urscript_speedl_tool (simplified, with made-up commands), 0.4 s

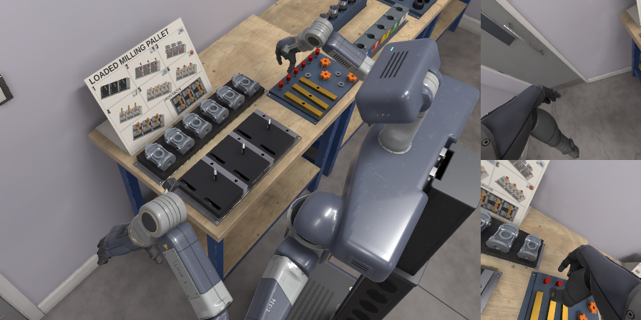R 189 1059 1188, 0 100 0, -57 0 82, 23, tips 16 18 124, 16 68 124, 6 44 73, -10 40 66, -22 39 59. L -211 943 413, 7 99 -13, 97 -10 -24, 96, tips 15 12 123, 21 -106 124, 4 -106 125, -13 -107 122, -28 -104 102. Base. Camera 1215, 3 81 59, 100 -3 0

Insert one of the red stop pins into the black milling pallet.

right: speedl(in_tool([-0.044, 0.049, 0.137, 0.00, 0.00, 0.31]), a=5)
right: rq_move(191)
right: set_thumb([-0.004, -0.023, 0.005])
right: set_index([-0.005, 0.044, 0.010])
right: set_middle([-0.001, 0.000, 0.008])
right: set_ring([0.001, 0.000, 0.005])
right: set_little([0.002, -0.001, 0.004])
left: speedl(in_tool([0.000, 0.000, 0.000, 0.00, 0.00, 0.00]), a=5)
left: rq_move(0)
left: set_thumb([0.000, 0.000, 0.000])
left: set_index([0.000, 0.000, 0.000])
left: set_middle([0.000, 0.000, 0.000])
left: set_ring([0.000, 0.000, 0.000])
left: set_little([0.000, 0.000, 0.000])
set_base([0.000, 0.000, 0.000])
